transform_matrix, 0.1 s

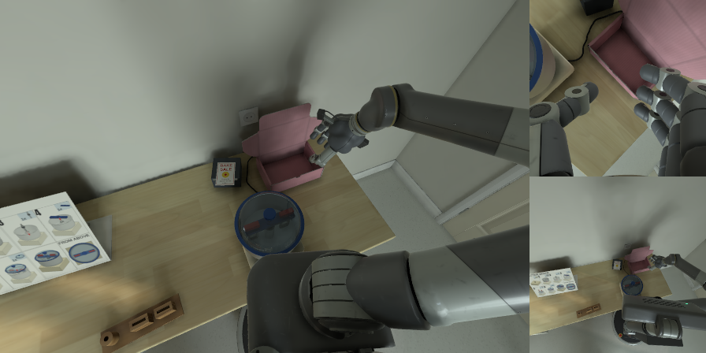R 490 -57 306, 32 35 -88, 87 -48 13, 52, tips 0 -39 176, 30 37 178, 0 36 178, -30 37 178. Base. Head -4 57. Camera 10 151 901, 54 -4 -84, -7 -100 0
matrix: 0.375 0.869 0.321 0.490 0.806 -0.477 0.349 -0.057 0.457 0.128 -0.880 0.306; gripper: 0.052; thumb: 0.000 -0.039 0.176; index: 0.030 0.037 0.178; middle: 0.000 0.036 0.178; ring: -0.030 0.037 0.178
base: 0.000 0.000 0.000
head: -0.070 0.994

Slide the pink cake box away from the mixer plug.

matrix: 0.300 0.894 0.333 0.503 0.858 -0.405 0.316 -0.063 0.417 0.191 -0.889 0.285; middle: 0.000 0.037 0.178
